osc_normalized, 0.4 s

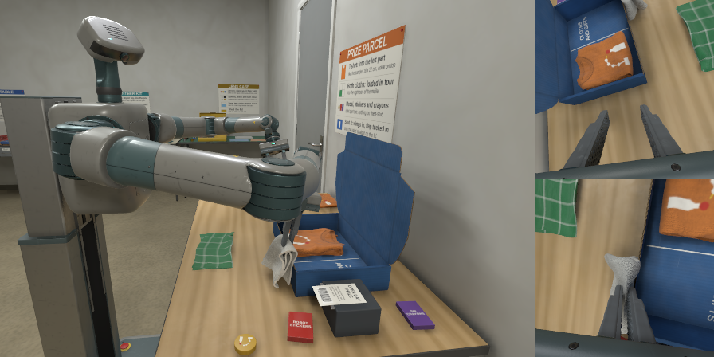R 553 -109 883, -19 0 -98, 98 0 -19, 8. L 606 324 971, 14 -47 -87, -97 9 -21, 52. Base. Camera 386 -908 1302, 13 96 -26, 99 -13 1

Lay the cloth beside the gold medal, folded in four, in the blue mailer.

[0.196, 0.004, -0.069, -0.001, 0.096, -0.004, 0.92, 0.000, 0.000, 0.000, 0.000, 0.000, 0.000, 0.19, 0.000, 0.000, 0.000]
